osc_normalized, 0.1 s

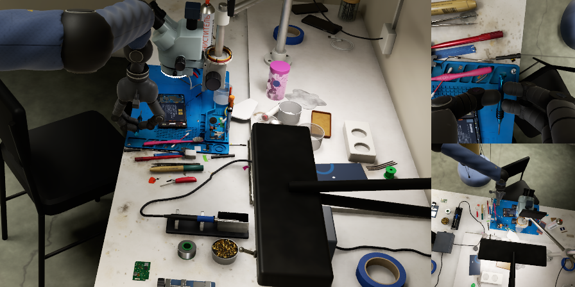R 867 -308 801, 1 3 -100, -70 71 1, 2, tips 0 -15 158, 15 9 159, -15 9 160. Camera -10 -1419 1888, 58 53 -62, 72 -69 8

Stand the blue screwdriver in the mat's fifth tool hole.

[0.006, -0.001, 0.056, 0.000, 0.001, -0.028, 1.00, 0.000, 0.000, 0.000, 0.000, 0.000, 0.000, 0.000, 0.000, 0.000]
